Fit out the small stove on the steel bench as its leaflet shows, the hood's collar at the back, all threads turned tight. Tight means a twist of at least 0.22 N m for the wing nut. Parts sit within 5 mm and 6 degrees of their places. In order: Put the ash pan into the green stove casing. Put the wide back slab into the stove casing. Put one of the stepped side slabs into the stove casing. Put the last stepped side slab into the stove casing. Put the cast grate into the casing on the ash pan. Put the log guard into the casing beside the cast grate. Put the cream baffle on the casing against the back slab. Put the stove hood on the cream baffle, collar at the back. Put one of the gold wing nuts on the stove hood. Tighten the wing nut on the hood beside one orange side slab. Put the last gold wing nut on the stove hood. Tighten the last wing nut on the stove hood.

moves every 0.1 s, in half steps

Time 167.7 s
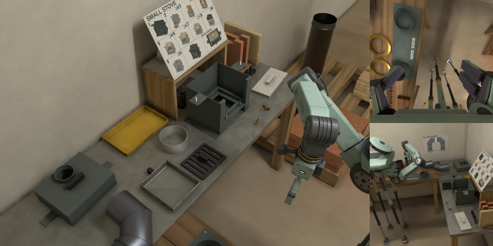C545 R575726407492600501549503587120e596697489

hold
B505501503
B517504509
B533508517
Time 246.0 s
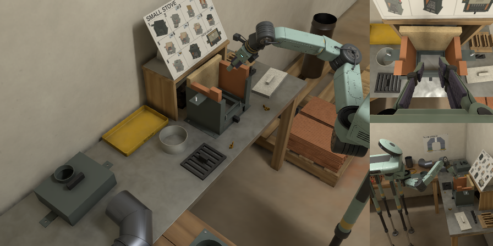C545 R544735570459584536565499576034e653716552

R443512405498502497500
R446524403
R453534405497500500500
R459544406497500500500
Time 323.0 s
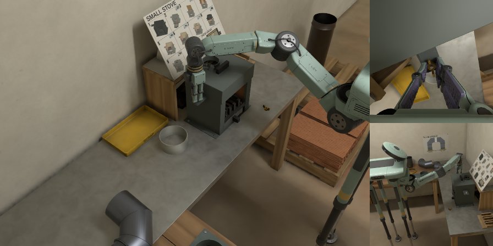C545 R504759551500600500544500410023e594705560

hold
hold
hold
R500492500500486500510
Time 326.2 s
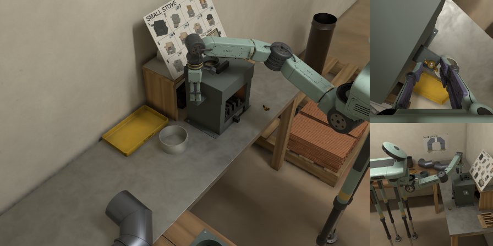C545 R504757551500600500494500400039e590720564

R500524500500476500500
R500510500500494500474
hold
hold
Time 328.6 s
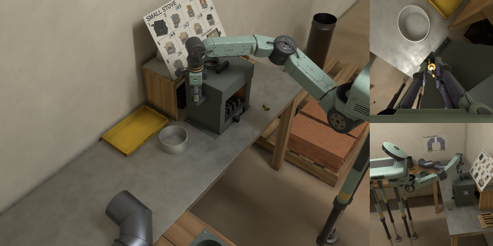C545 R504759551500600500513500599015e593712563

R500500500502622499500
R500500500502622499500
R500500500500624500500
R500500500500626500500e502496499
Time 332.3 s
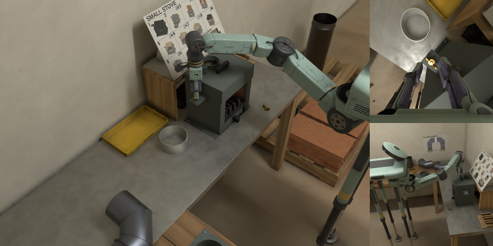C545 R505752551500600500489500599040e591713563

R500502500499376498500
R500500500500376500500
R500500500500374500500
R500500503500374500500
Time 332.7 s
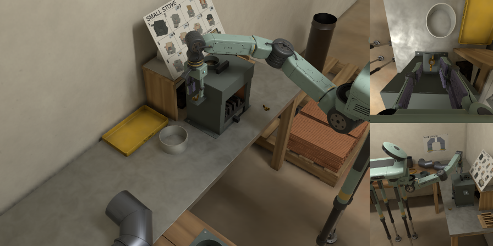C545 R505753551500600500415500553040e591716563

R498500501498376501500
R500500500500378500500
R500500500500376500500
R499500498500374500500
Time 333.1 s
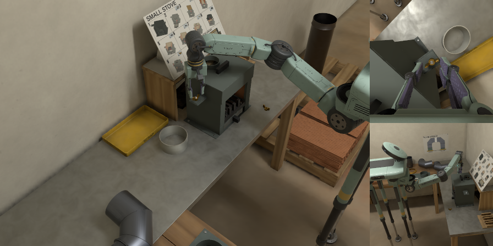C545 R505752551500600500405500467040e590718563

R498502501499376498500e500494497
R498504501500378500500
R500506500500380500500
R500524500500402500500
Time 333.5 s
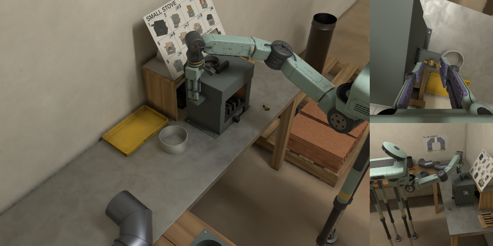C545 R504753551500600500466500406040e590718563

R499536498500428500487
R500532500500460500500
R500518500500486500472
hold
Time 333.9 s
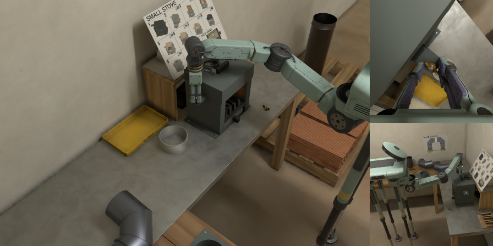C545 R504759551500600500500500400029e590722565

hold
hold
hold
hold
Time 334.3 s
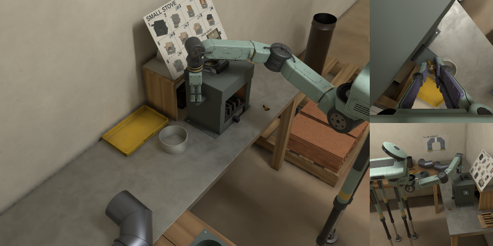C545 R504759551500600500500500400016e590722565

R500500500500504500500
R500500500500526500500
R500500500500552500500
R501500502500584500500
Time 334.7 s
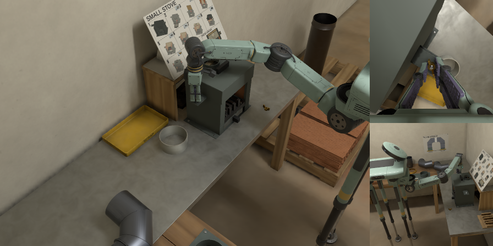C545 R504759551500600500482500402016e590721565

R501500502500610500500
R501500502500624500500
R500500500502626499500
R500500500502624499500
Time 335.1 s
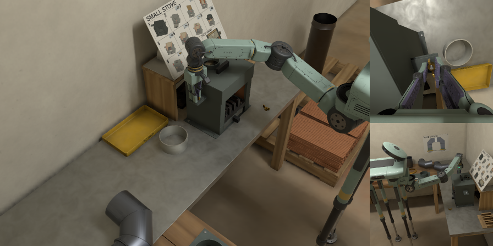C545 R504759551500600500414500448016e591720565

R502500499500622500500
R503500500500622500500
R502500499500622500500
R502500499502622499500
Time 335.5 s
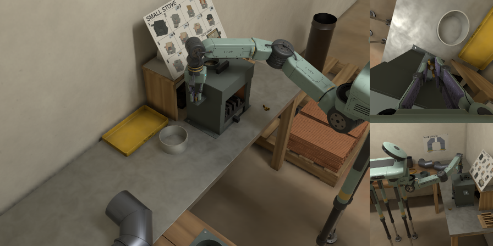C545 R504759551500600500406500533016e592717565

R502500499502626499500
R502500499502626499500
R502500499500624500500
R502500499500624500500
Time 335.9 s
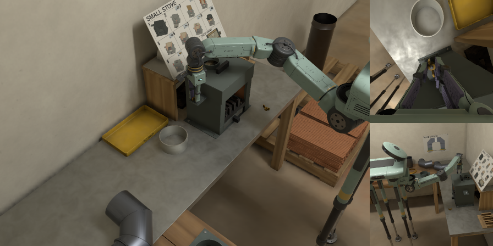C545 R504760551500600500468500595015e592714564

R502500499502624499500
R500500500502626499500
R500500500502626499500
R500500500500624500500
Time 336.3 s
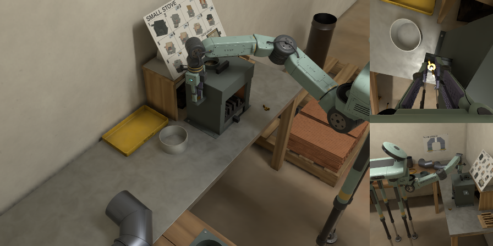C545 R504760551500600500554500584015e593711563

R500500500500622500500
R500500500500624500500
R500500500502626499500e498500497
R500500500502626499500
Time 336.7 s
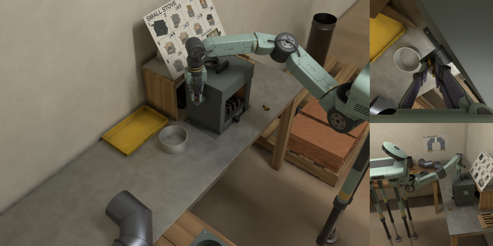C545 R504760551500600500600500510015e593709562

R500500500500622500500e497504500
R500500500500626500500e498504501
R500500500500618500500
R500500500500598500500
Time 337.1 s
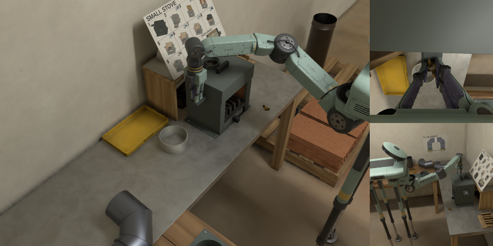C545 R504760551500600500571500429015e593709562

R500500500500572500500
R500500500500540500500
hold
hold
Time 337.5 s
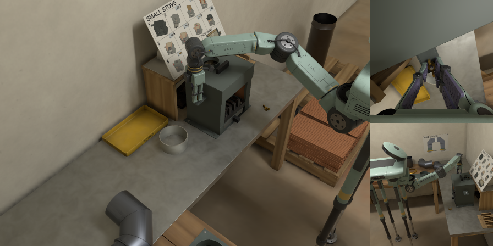C545 R504760551500600500543500410015e593707561

hold
R500500500500500500514
hold
hold
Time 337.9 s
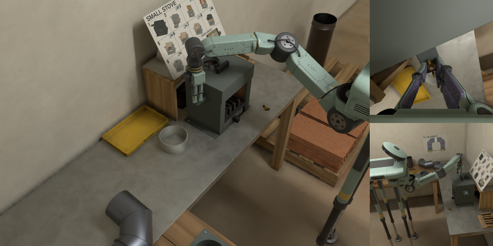C545 R504760551500600500543500410022e593707561

hold
hold
hold
R500492500500486500510
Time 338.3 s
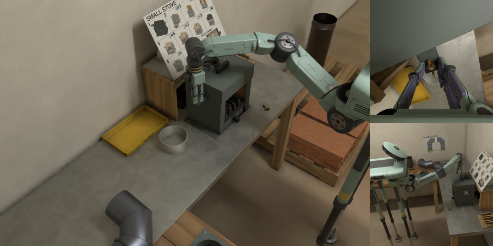C545 R504760551500600500544500410030e593707561

R500476500500464500500
R500466500500436500500
R499468498500408500500
R500480500500390500500
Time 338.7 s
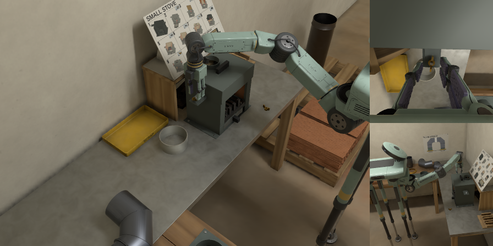C545 R504753551500600500583500444040e593707560

R502492499500386500500
R502498499500386500500
R500500500500386500500
R500500500499386498500
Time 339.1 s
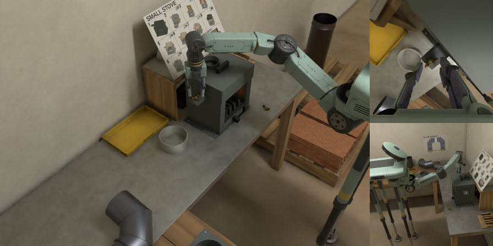C545 R504753551500600500597500524040e592709561

R500502500499382498500
R502500499500386500500
R501500502498384501500
R500500500498386501500
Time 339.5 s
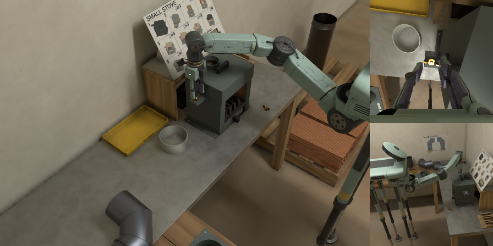C545 R504753551500600499547500588040e592712562

R500500500500386500500
R500500500500386500500
R500500500500386500500
R501500502500386500500
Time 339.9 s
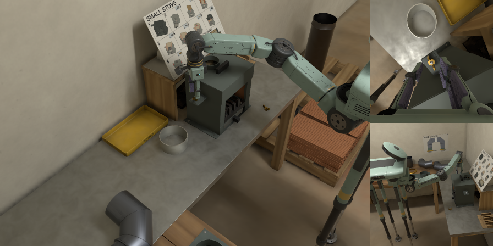C545 R504753551500600500467500594040e591715563

R501500502500386500500
R500502500500384500500
R500502500500384500500
R500500500500386500500
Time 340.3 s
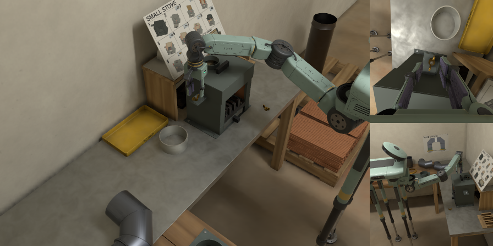C545 R505753551500600500408500539040e590717563

R498498501500384500500
R500500500500386500500
R500502500499382498500
R500500500499384498500e500494497
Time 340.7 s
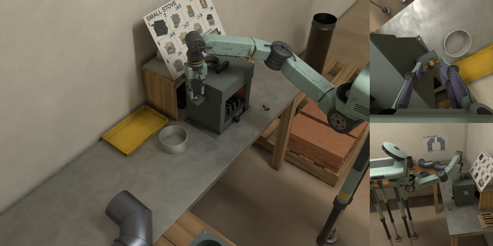C545 R505753551501600500410500457040e590719563

R497498500500386500500
R498500501500386500500
R500506500500384500500
R500518500498396501500
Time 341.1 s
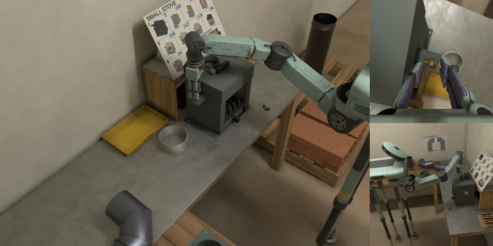C545 R504754551500600500470500405040e590719563

R500532500498420501500
R500534500500448500487
R500524500
R500510500500494500460
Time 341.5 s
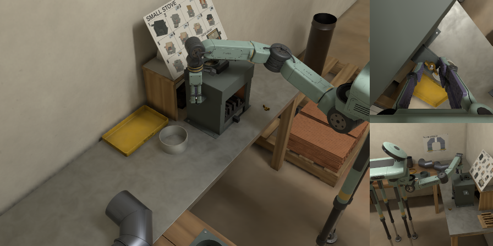C545 R504759551500600500501500400032e590722565

hold
hold
hold
R500500500
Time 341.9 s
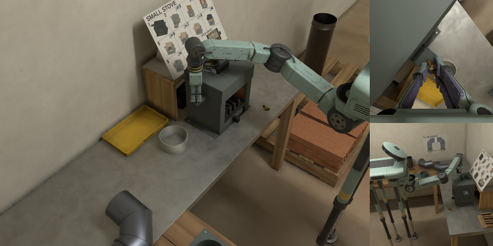C545 R504760551500600499501499400016e590723565

hold
hold
hold
R500500500502512499500
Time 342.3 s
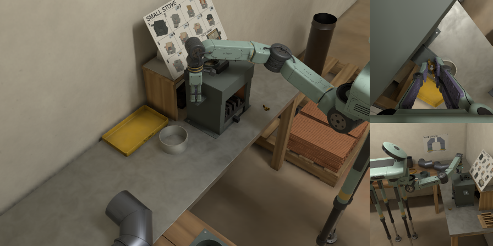C545 R504760551500600500500500400015e590723565

R500500500502534499500
R500500500500564500500
R501500502500590500500
R501500502500608500500
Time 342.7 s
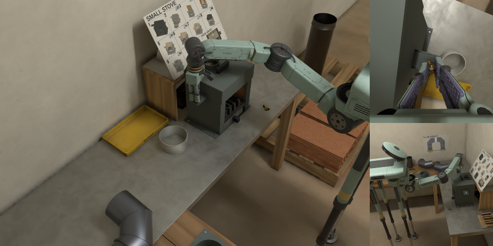C545 R504760551500600500451500413015e590722565

R500500500500612500500
R500500500500614500500
R502500499502616499500
R502500499502614499500
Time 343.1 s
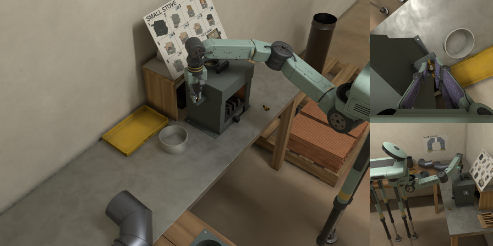C545 R504760551500600500403500477015e591720565

R502500499500614500500
R502500499500616500500
R502500499502614499500
R502500499502602499500
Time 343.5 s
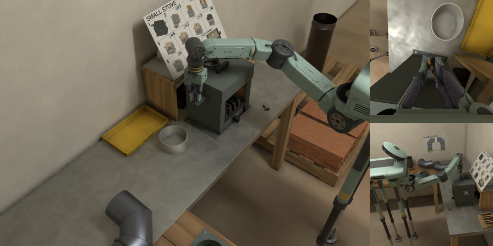C545 R504760551500600500417500556015e592718565

R500500500500582500500
R500500500500560500500
R500500500500548500500
R502500499500534500500
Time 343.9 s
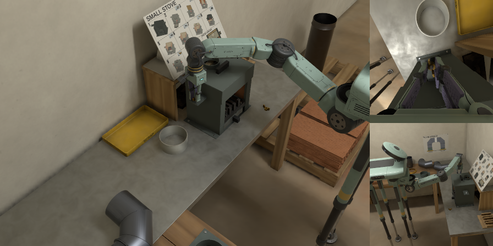C545 R504760551500600500446500584015e592716564

hold
hold
hold
R500500500500504500512
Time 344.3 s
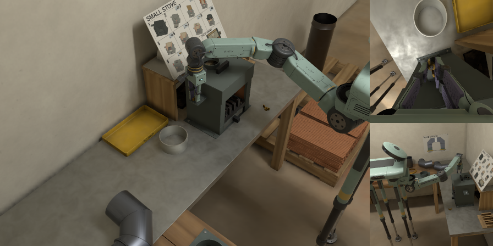C545 R504760551500600500449500586015e592716564

hold
hold
hold
hold
hold
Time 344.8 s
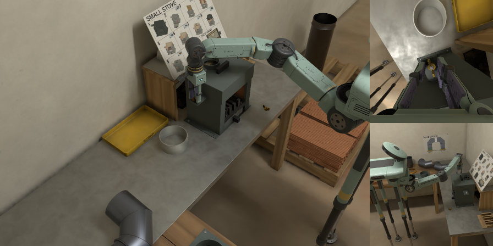C545 R504760551500600500450500587027e592716564

R500488500500498500500
R500472500
R502458499
R504452495
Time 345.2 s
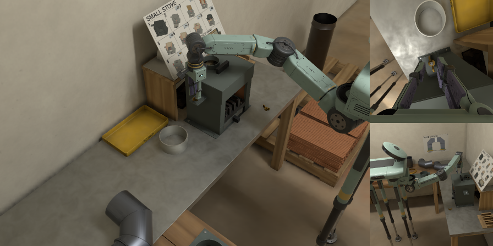C545 R505753551500600500450500586027e592714563

R509464486
R519480476499504498500
R536494458499510498500
R553500441500516500500
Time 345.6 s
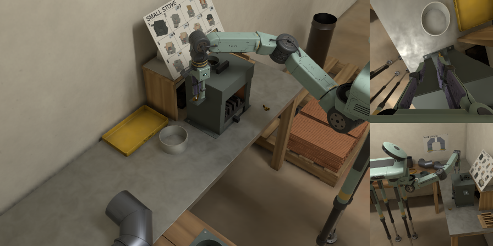C545 R510750544500600499454501589027e594711564

R571506431500522500500
R579508429500526500500
R583512441499530498500
R582516460499530498500
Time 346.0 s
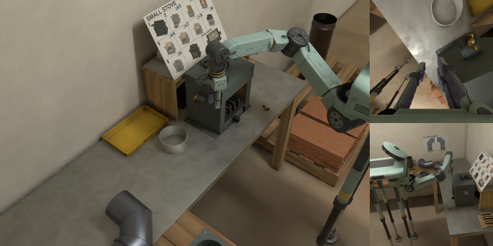C545 R527752531500600500472500596027e605707569

R580520484499530498500e552512534
R578522502499530498507e556524539
R583528526499534498500e572522541
R586530543499536498500
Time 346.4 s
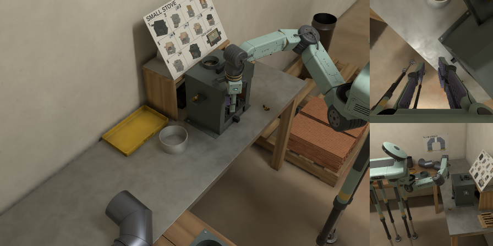C545 R543757533499600501494499600034e618709577

R591530557499536498500
R591530562499534498500
R591528567499532498500
R588526569499530498500
